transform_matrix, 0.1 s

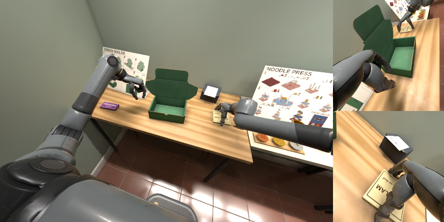R 669 -155 813, 2 7 -100, 98 19 4, 96, tips 16 -19 119, 29 103 124, 6 108 123, -18 103 121. L 559 329 936, -18 -17 -97, -71 70 1, 10, tips 17 -28 124, 25 -65 125, 6 -44 75, -13 -40 66. Head 18 47. Camera 126 25 1353, 65 21 -73, 31 -95 0
right matrix: -0.196 0.980 0.021 0.669 0.978 0.194 0.073 -0.155 0.068 0.035 -0.997 0.813; gripper: 0.096; thumb: 0.016 -0.019 0.119; index: 0.029 0.103 0.124; middle: 0.006 0.108 0.123; ring: -0.018 0.103 0.121
left matrix: -0.680 -0.711 -0.179 0.559 -0.691 0.703 -0.170 0.329 0.247 0.008 -0.969 0.936; gripper: 0.010; thumb: 0.017 -0.028 0.124; index: 0.025 -0.065 0.125; middle: 0.006 -0.044 0.075; ring: -0.013 -0.040 0.066
head: 0.312 0.820

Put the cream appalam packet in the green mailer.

right matrix: -0.195 0.981 0.012 0.668 0.978 0.194 0.072 -0.156 0.068 0.026 -0.997 0.813; gripper: 0.087; thumb: 0.018 0.001 0.123; index: 0.028 0.086 0.126; middle: 0.006 0.096 0.126; ring: -0.017 0.095 0.121
left gripper: 0.011
